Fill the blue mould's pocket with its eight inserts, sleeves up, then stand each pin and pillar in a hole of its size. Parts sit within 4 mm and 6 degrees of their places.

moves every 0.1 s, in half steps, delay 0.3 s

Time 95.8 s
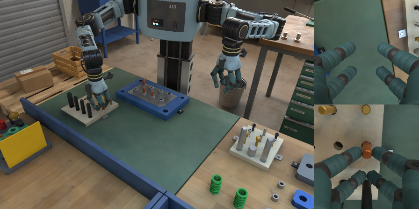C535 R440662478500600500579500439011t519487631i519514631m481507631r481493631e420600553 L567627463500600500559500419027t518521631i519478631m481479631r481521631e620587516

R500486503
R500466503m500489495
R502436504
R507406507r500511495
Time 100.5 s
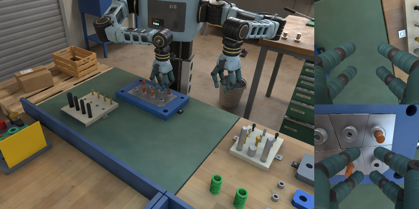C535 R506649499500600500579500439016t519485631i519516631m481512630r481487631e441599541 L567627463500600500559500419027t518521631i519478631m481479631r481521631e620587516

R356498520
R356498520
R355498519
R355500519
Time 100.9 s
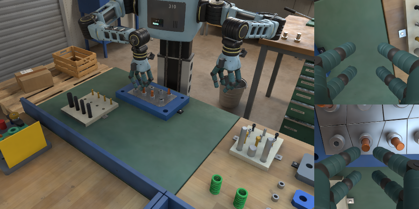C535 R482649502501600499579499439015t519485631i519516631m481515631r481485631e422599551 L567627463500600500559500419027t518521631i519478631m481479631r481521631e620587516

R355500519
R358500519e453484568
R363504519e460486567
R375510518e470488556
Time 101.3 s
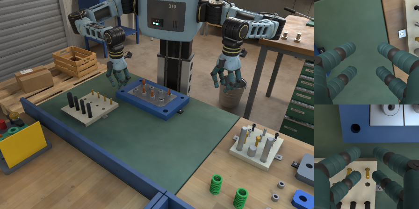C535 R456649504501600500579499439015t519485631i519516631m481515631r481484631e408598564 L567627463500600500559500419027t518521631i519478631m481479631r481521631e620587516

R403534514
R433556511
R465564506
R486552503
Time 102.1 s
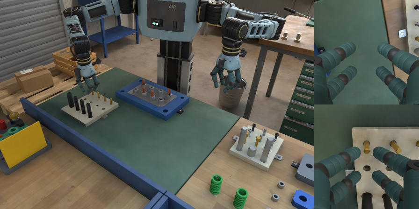C535 R423660508501600500579500439015t519485631i519516631m481515631r481484631e399598580 L567627463500600500559500419027t518521631i519478631m481479631r481521631e620587516

hold
Rt500506500i500495500m500495500r500504501
R500498500
Rt500506500m500495500r500504500
Rt500506500i500495500m500495500r500506500
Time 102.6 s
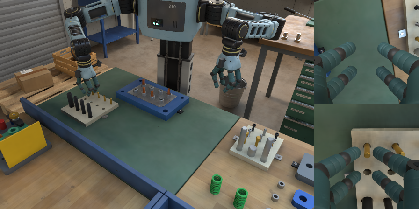C535 R423662508500600500579500439015t519485631i519516631m481515631r481484631e399599580 L567627463500600500559500419027t518521631i519478631m481479631r481521631e620587516

R501500501t500501500i500499500m500495500r500506500
Rt500500499m500495500
Rt500502499i500497499m500497500
Rt500507498i500493498m500496498r500504498
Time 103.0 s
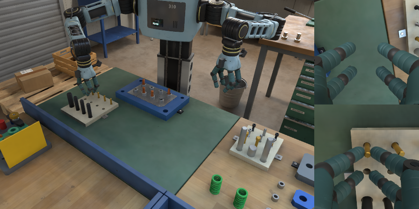C535 R423662507500600500579500439005t519491632i519512631m481510631r481489631e399599580 L567627463500600500559500419027t518521631i519478631m481479631r481521631e620587516

Rt500510496i500488495m500491495r500509495
Rt500511495i500485493m500488493r500512493
R500488503i500484493m500489494
R500466503t500509496
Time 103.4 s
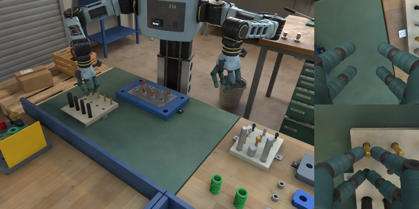C535 R423662507500600500579500439005t519491632i519512632m481507631r481493632e399599580 L567627463500600500559500419027t518521631i519478631m481479631r481521631e620587516

R501444501m500490495
R504430501
R524438503
R554462506
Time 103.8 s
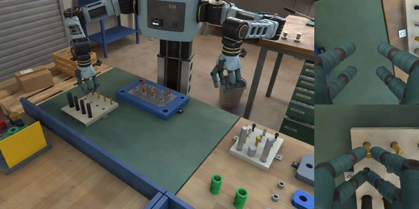C535 R423660507500600500579500439003t519493631i519512632m481505630r481494630e399598580 L567627463500600500559500419027t518521631i519478631m481479631r481521631e620587516

R594484507
R628496512e523504451
R649498512
R659498513
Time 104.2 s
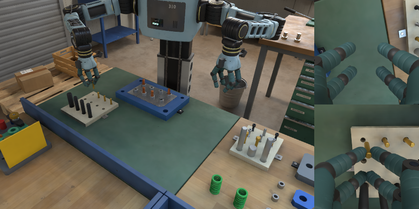C535 R427650508500600500579500439003t519493631i519512632m481505630r481494630e399595579 L567627463500600500559500419027t518521631i519478631m481479631r481521631e620587516

R662498513
R662500513
R659500513
R655500515e582510420
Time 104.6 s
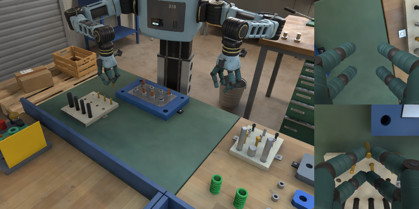C535 R451649510499600500579500439003t519493631i519512632m481505630r481494630e404597570 L567627463500600500559500419027t518521631i519478631m481479631r481521631e620587516

R635500513e579506432
R600500510
R561502507
hold
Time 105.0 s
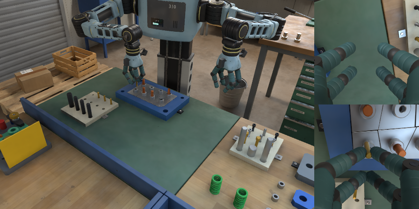C535 R479649512499600500579501439003t519493631i519512632m481505630r481494630e417600555 L567627463500600500559500419027t518521631i519478631m481479631r481521631e620587516

R507500504
hold
hold
hold
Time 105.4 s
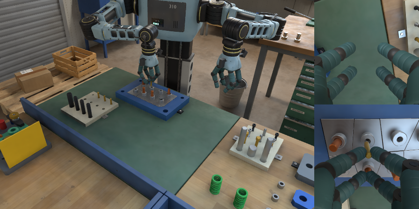C535 R493649513499600500579501439003t519493631i519512632m481505630r481494630e426600549 L567627463500600500559500419027t518521631i519478631m481479631r481521631e620587516

R500504500
R500510500
R499516501
R497520503
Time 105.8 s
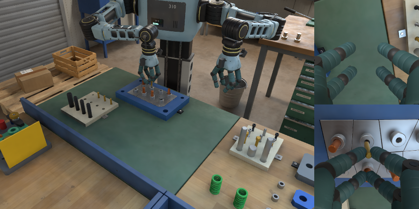C535 R493649513500600500579500439003t519493631i519512632m481505630r481494630e426600549 L567627463500600500559500419027t518521631i519478631m481479631r481521631e620587516

R497522503
R500520503
R500516503
R500510503
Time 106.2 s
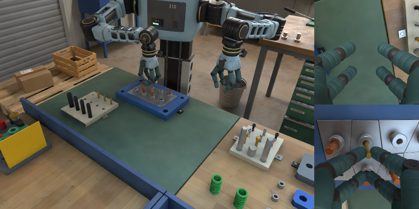C535 R494652513500600500579500439003t519493631i519512632m481505630r481494630e426601549 L567627463500600500559500419027t518521631i519478631m481479631r481521631e620587516

hold
R499502501
hold
hold
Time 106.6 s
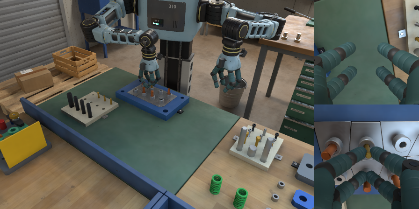C535 R494655513500600500579500439003t519493631i519511631m481505630r481494630e426603549 L567627463500600500559500419027t518521631i519478631m481479631r481521631e620587516

R500498503t500504499i500492497m500495498r500505498
R500494503t500499500i500501500m500501500r500500501
R500480503t500498500i500502500m500502500r500498500
R497466503t500496500i500504500m500504500r500496500
R486466501t500494499i500505499m500506500r500494499
R467476497m500506500r500494500
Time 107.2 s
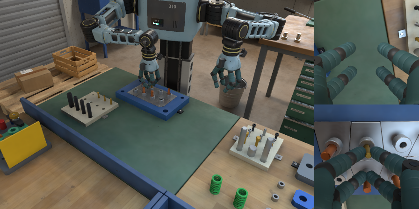C535 R494655513500600500579500439004t519492632i519512632m481506630r481493631e426603549 L567627463500600500559500419027t518521631i519478631m481479631r481521631e620587516

R437488491i500500499m500505501
R409496487t500499500i500498500
R386498482i500498500
R373500481m500502500
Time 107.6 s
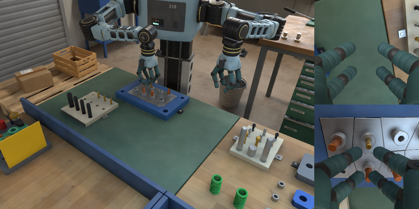C535 R492650513500600500579500439014t519486631i519517631m481511630r481488630e424601550 L567627463500600500559500419027t518521631i519478631m481479631r481521631e620587516

R367498479m500501500e443484556
R366500480e449484556
R365498479e457482550
R367500479
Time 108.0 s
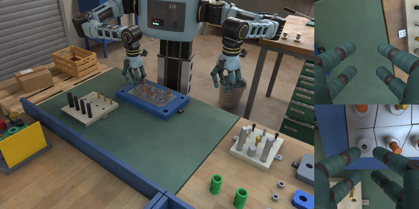C535 R474649509501600500579499439014t519485631i519515631m481514631r481486631e414599558 L567627463500600500559500419027t518521631i519478631m481479631r481521631e620587516

R372502480
R385510481
R412534487
R440556491
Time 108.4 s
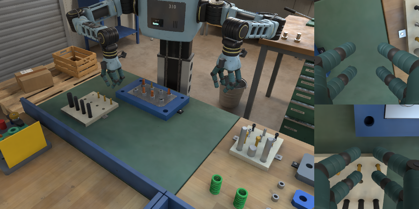C535 R450649505501600500579499439014t519485631i519515631m481515631r481486631e405597567 L567627463500600500559500419027t518521631i519478631m481479631r481521631e620587516

R469564498
R489554500
R499532501
hold
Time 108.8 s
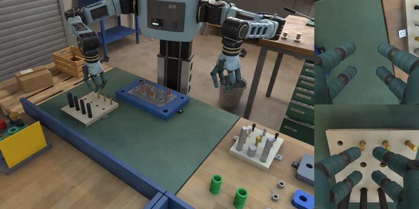C535 R433655501501600500579500439014t519485631i519515631m481515631r481486631e403598572 L567627463500600500559500419027t518521631i519478631m481479631r481521631e620587516

hold
hold
Rt500504500i500495500m500495500r500504500
hold
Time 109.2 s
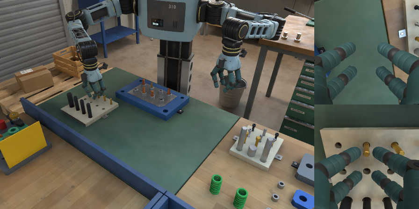C535 R431662501500600500579500439014t519485631i519515631m481515631r481486631e403600572 L567627463500600500559500419027t518521631i519478631m481479631r481521631e620587516

R502500504t500504500m500495500
Rt500504500i500495500m500495500r500504500
Rt500499500i500499500m500495500r500504500
Rt500499500m500495500
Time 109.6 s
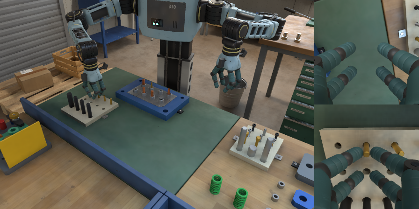C535 R431662501500600500579500439007t519488631i519512631m481511631r481489631e403600572 L567627463500600500559500419027t518521631i519478631m481479631r481521631e620587516

Rr500504501
Rt500501500i500498499m500499499r500501500
Rt500505498i500493497m500494497r500505497
Rt500508497i500488495m500489494r500510494
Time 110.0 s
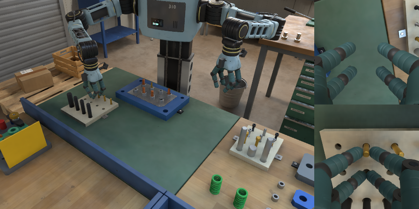C535 R431662501500600500579500439007t519488631i519511631m481506631r481492631e403600572 L567627463500600500559500419027t518521631i519478631m481479631r481521631e620587516

R500494503t500509496i500486494m500487493r500512493
R500476503t500508497m500488494r500511495
R500456503
R503436503
R510430504e498472493
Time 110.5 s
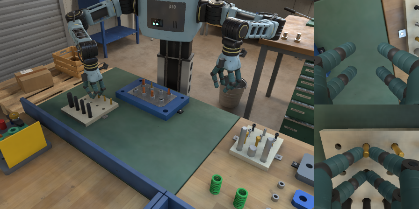C535 R431662501500600500579500439003t519490630i519509631m481505630r481494630e403600572 L567627463500600500559500419027t518521631i519478631m481479631r481521631e620587516

R541448508e504480487
R574474514e513490474
R615492519
R642498522
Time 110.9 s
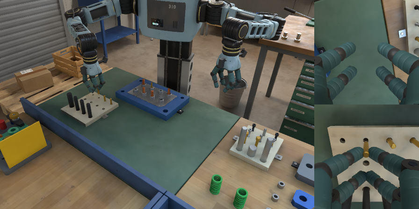C535 R432652501500600500579500439003t519490630i519509631m481505630r481493630e402597572 L567627463500600500559500419027t518521631i519478631m481479631r481521631e620587516

R655498526
R651500528
R621500522
R586502516
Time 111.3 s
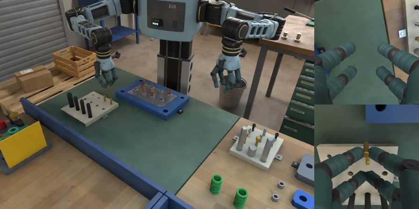C535 R449649504500600500579500439003t519490630i519509631m481505630r481493630e406596567 L567627463500600500559500419027t518521631i519478631m481479631r481521631e620587516

R544502511
hold
hold
R500500503
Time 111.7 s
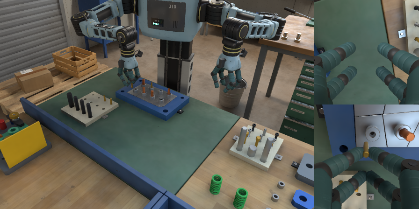C535 R472649508499600500579500439003t519490630i519509631m481505630r481493630e414599558 L567627463500600500559500419027t518521631i519478631m481479631r481521631e620587516

hold
hold
R500502503
R500506503
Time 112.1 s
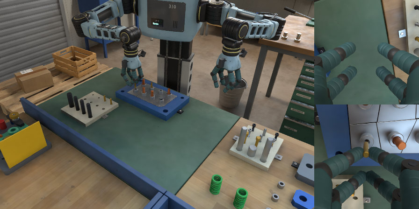C535 R474650509500600500579500439003t519490630i519509631m481505630r481493630e415599557 L567627463500600500559500419027t518521631i519478631m481479631r481521631e620587516

R500514503
R499518501
R499522501
R499520501
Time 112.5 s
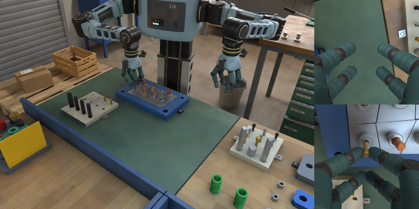C535 R475650509500600500579500439003t519490630i519509631m481505630r481493630e415600557 L567627463500600500559500419027t518521631i519478631m481479631r481521631e620587516

R500516503
R500510503
hold
hold
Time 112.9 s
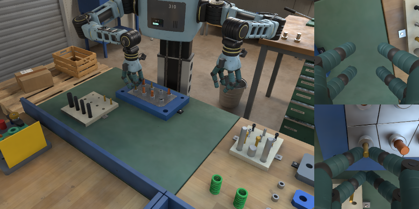C535 R475654508500600500579500439003t519490630i519509631m481505630r481493630e415601557 L567627463500600500559500419027t518521631i519478631m481479631r481521631e620587516

hold
Rt500506498i500491496m500491496r500508496
R500494503t500502499i500497499m500497499r500503499
R500482503t500499500i500501500m500501500r500499500e498484496
R500470503t500497500i500503500m500503500r500497500e500480494
R497472500t500496500i500504500m500504500r500496500
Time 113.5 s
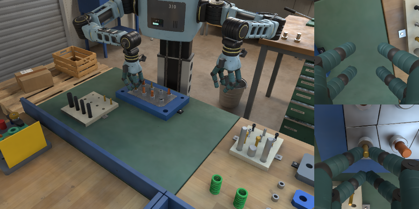C535 R475655508500600500579500439003t519490631i519509631m481505630r481493630e416602557 L567627463500600500559500419027t518521631i519478631m481479631r481521631e620587516

R490482499
R463494490t500499500m500506500r500496500
R433498479r500496500
R397498465i500501500m500505500
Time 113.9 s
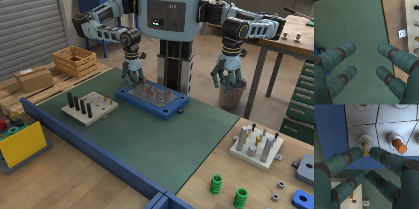C535 R475651508500600500579500439009t519487631i519512631m481508631r481491630e415599557 L567627463500600500559500419027t518521631i519478631m481479631r481521631e620587516

R372498456
R364500453t500499500
R372508456
R402528467
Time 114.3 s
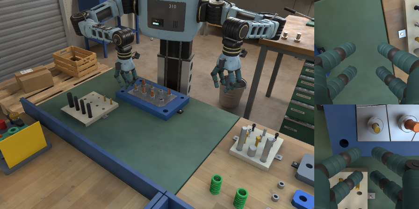C535 R465651505500600500579500439012t519486631i519514631m481513631r481487630e412598560 L567627463500600500559500419027t518521631i519478631m481479631r481521631e620587516

R438550479
R471558493
R490552499
R497532503
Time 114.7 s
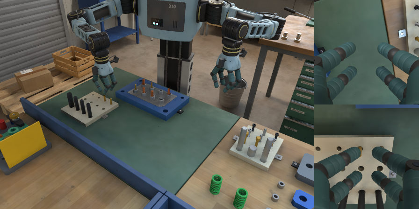C535 R443652496501600500579500439013t519485631i519514631m481515631r481486630e408597564 L567627463500600500559500419027t518521631i519478631m481479631r481521631e620587516

R500514503
hold
hold
Rt500504500i500495500m500496500r500504500
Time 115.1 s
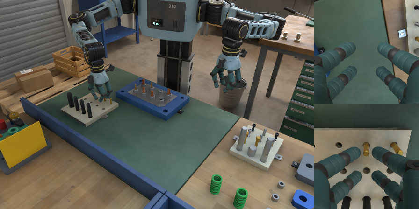C535 R440661495500600500579500439014t519485631i519515631m481515631r481486630e408601565 L567627463500600500559500419027t518521631i519478631m481479631r481521631e620587516

hold
Rt500504500i500495500
Rt500504500i500495500m500496500r500504500
Rt500499501i500499500m500496501
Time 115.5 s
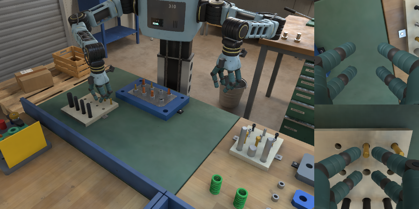C535 R440662495500600500579500439010t519487631i519513631m481513631r481487630e408601565 L567627463500600500559500419027t518521631i519478631m481479631r481521631e620587516

Rt500499500m500496500r500504500
Ri500500499m500495500r500504500
hold
Rt500502499i500497499m500498499r500501500
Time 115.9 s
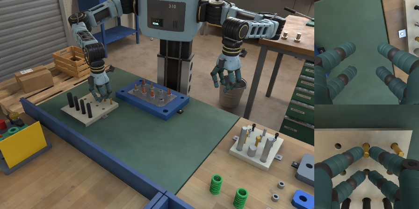C535 R440662495500600500579500439006t519488632i519510632m481509631r481491630e408601565 L567627463500600500559500419027t518521631i519478631m481479631r481521631e620587516

Rt500505498i500492497m500494497r500505497
Rt500508497i500487495m500489494r500510495
hold
hold
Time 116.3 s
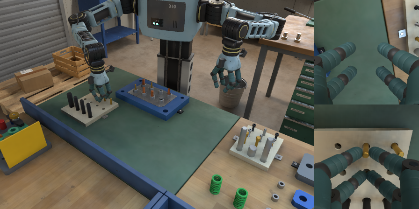C535 R440662495500600500579500439006t519488631i519510631m481507631r481493631e408601565 L567627463500600500559500419027t518521631i519478631m481479631r481521631e620587516

R500490503t500507497
R500480503
R500460503t500508497i500489495m500490495r500510495
R501446501i500488495e497474494
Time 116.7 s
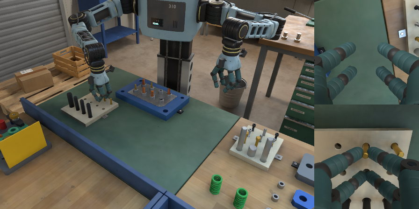C535 R440662495500600500579500439003t519489630i519508631m481505630r481494630e408601565 L567627463500600500559500419027t518521631i519478631m481479631r481521631e620587516

R518442501m500489495
R541450497i500488494
R583466492
R618482487
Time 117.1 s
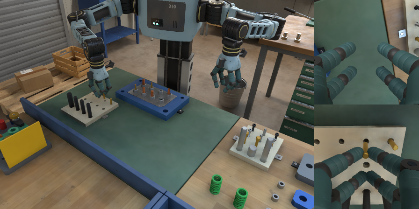C535 R440655494500600500579500439003t519489630i519508631m481505630r481494630e408599565 L567627463500600500559500419027t518521631i519478631m481479631r481521631e620587516

R646492482
R656498481e585502426
R661500482e597502427
R661498482e606500432
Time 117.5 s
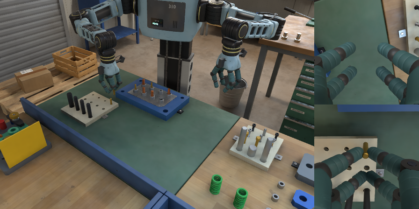C535 R455649493500600500579500439003t519489630i519508631m481505630r481494630e412596559 L567627463500600500559500419027t518521631i519478631m481479631r481521631e620587516

R656498483e612500440
R646498482e614498450
R617500488e595494465
R582502494e573500477
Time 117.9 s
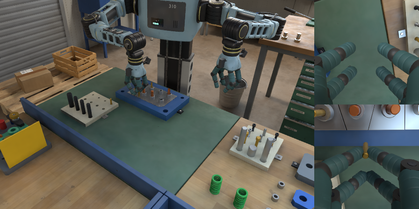C535 R484649489499600501579501439003t519489630i519508631m481505630r481494630e429597546 L567627463500600500559500419027t518521631i519478631m481479631r481521631e620587516

R542502498e539500490
hold
hold
hold
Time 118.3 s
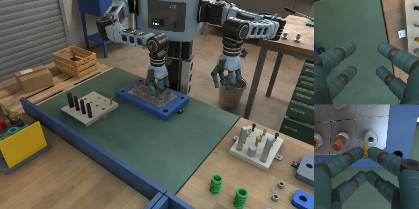C535 R504649487499600501579501439003t519489630i519508631m481505630r481494630e446596540 L567627463500600500559500419027t518521631i519478631m481479631r481521631e620587516

hold
R499502501
R500508500
R499516501
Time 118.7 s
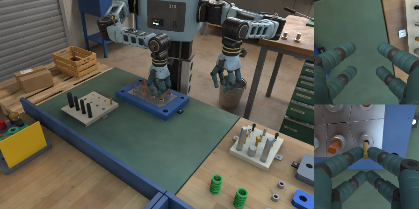C535 R505650487500600500579500439003t519489630i519508631m481505630r481494630e448596539 L567627463500600500559500419027t518521631i519478631m481479631r481521631e620587516

R499520501
R500520503
R500520503
R499516504
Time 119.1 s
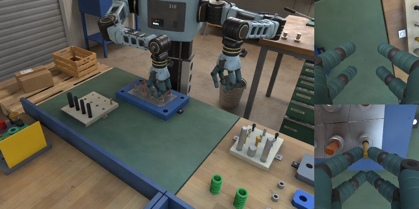C535 R505652487500600500579500439003t519489630i519508631m481505630r481494630e448597539 L567627463500600500559500419027t518521631i519478631m481479631r481521631e620587516

R497510503
R497504503
hold
hold
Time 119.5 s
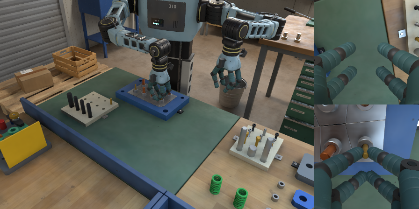C535 R505655487500600500579500439003t519489630i519508631m481505630r481494630e449599540 L567627463500600500559500419027t518521631i519478631m481479631r481521631e620587516

R500498503t500504499i500494498m500494498r500505498
R500494503t500499500i500500501m500501500r500501500
R500480503t500498500i500502500m500502500r500498500
R499466501t500496500i500504500m500504500r500496500
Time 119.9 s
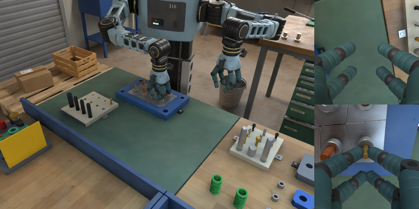C535 R505655487500600500579500439003t519489630i519508630m481505630r481494630e449599540 L567627463500600500559500419027t518521631i519478631m481479631r481521631e620587516

R492468503i500503499
R480478504i500503500m500503500r500496500
R445490504t500501500i500503500m500505500r500496500
R407496507t500501500m500505500r500496500
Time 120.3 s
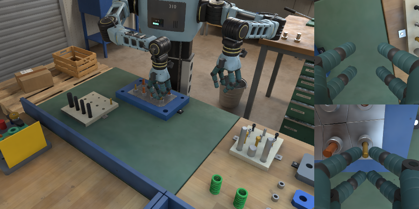C535 R505652487500600500579500439009t519486631i519511631m481508631r481491630e448598539 L567627463500600500559500419027t518521631i519478631m481479631r481521631e620587516

R370498508
R349500511t500499500e400498544
R339498510e403494549
R339500510e412490552
